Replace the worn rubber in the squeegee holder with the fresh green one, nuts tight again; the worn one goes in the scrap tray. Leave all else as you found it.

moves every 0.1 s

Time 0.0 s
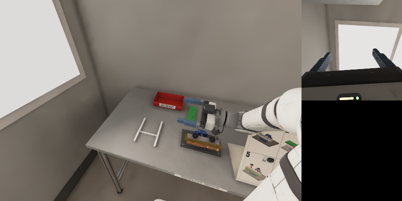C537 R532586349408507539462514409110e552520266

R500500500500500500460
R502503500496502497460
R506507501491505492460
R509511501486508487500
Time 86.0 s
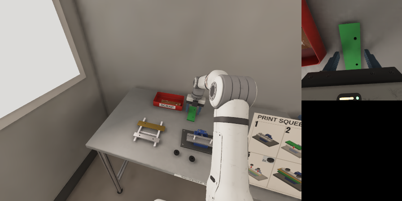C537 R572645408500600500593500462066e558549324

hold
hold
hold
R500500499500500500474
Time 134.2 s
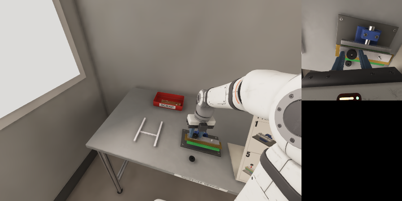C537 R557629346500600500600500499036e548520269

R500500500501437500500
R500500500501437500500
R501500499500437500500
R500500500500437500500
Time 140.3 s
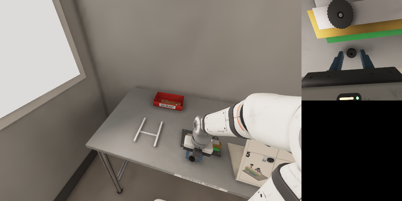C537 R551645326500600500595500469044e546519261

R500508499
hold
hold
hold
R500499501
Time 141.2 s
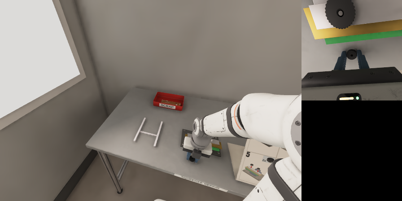C537 R551647326500600500595500469027e546519264

hold
hold
R500498500
R500490500500498500500
R500479500500494500500
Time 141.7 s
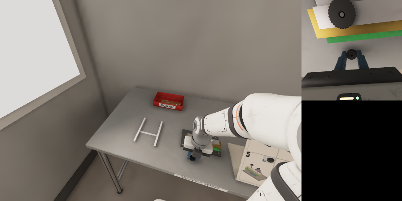C537 R551644326500600500596500471027e546519262

R500465500500482500500
R501454501500470500500
R510451506500458500500
R521456513500453500500
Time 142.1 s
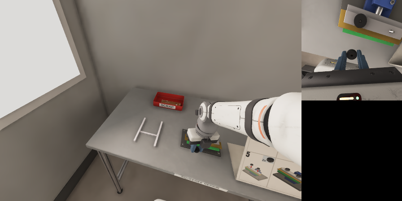C537 R553626327500600501599500517027e545519249

R536471521499453500500
R545486526500457500500
R547498527500462500500
R543503524500468500500
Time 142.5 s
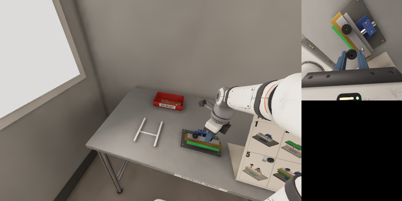C537 R570620337499600500573501569027e546519257

R529510516500479499500
R515515508500490499500
R504511502501496499500
R501505500
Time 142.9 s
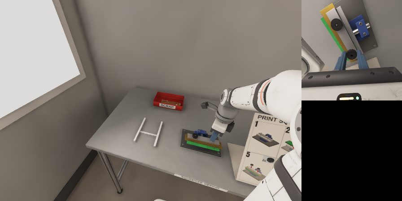C537 R576624341500600500562500579027e549520265

R500501500500500500500
R500500500
hold
hold
R500502500
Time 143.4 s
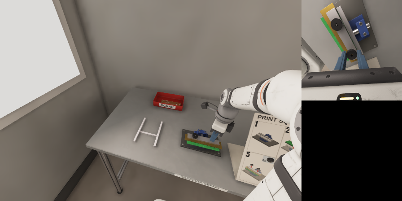C537 R576624341500600500562500579027e549520265

R501504500
R501505499
R500504499
R500504500
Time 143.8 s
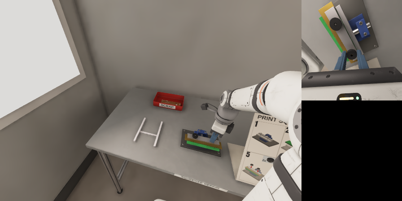C537 R576626340500600500562500578027e550520266

R500505500
R500505500
R500504500
hold
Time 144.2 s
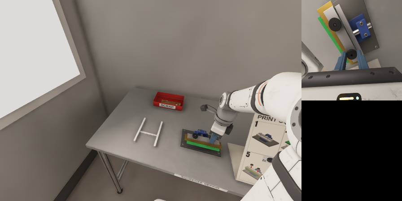C537 R576628341500600500562500578027e550520267

hold
R500501500500523500500
R500501500500546500500
R500501500500558500500
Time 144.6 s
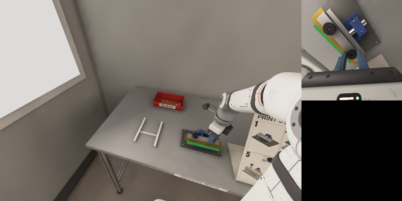C537 R576628341500600500582500557027e550520267

R500501500499559500500
R500501500499560500500
R500501500499560500500
R500501500500559499500
